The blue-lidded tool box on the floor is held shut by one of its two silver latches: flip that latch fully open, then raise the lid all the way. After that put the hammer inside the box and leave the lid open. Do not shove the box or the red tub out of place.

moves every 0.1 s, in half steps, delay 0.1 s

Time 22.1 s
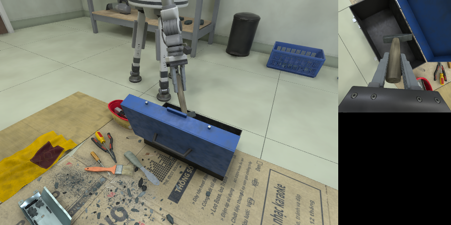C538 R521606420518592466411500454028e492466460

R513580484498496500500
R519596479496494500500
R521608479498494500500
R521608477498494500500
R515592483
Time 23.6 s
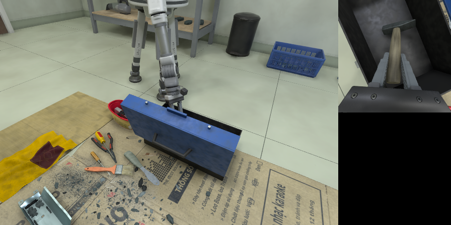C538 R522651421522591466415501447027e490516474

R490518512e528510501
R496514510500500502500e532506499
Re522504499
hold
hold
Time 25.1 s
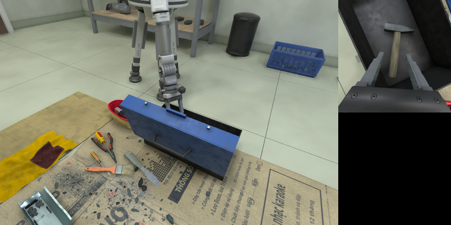C538 R520649424522591465415500448055e494510470

R493412518492522496500e487410468
R495414522488528496509e477422477
R493418526486532495500e463436485
R491428524486530495506e456452490
R493438520488526496500e452468496
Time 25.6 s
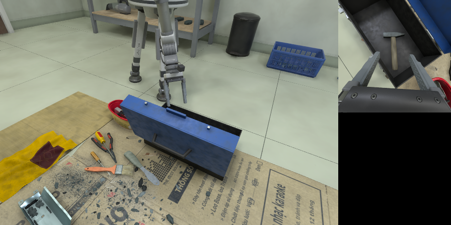C538 R518625430515586452405499469079e488485462

R495456514492518496500e464478499
R500478506e478494501
hold
hold
R500500500500500500500
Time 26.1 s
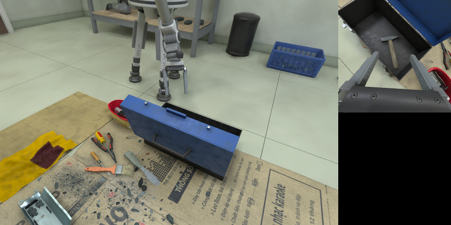C538 R517617432512584447402500479080e482483462

R500500500
hold
hold
hold
hold
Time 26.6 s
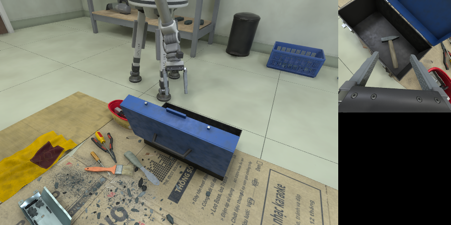C538 R517617432512584447402500479080e482483462

hold
hold
hold
hold
hold
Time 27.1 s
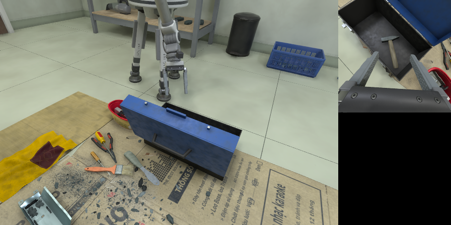C538 R517617432512584447402500479080e482483462

done
